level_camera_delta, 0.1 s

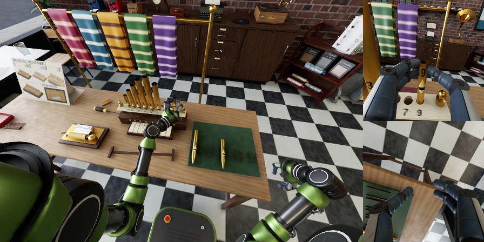R 470 699 197, 9 100 4, 24 1 -97, 39, tips 0 -29 145, 12 28 146, -12 27 146. L -41 547 577, 13 -1 99, 99 1 -13, 11, tips 0 14 144, 12 -14 147, -12 -14 146. Base. Head 11 52. Camera 770, 0 79 62, 100 0 0

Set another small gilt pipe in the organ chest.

R500500500500500500499t500500500i500500500m500500500 L499527500500500500489t500472485i500525488m500524488 B500500500
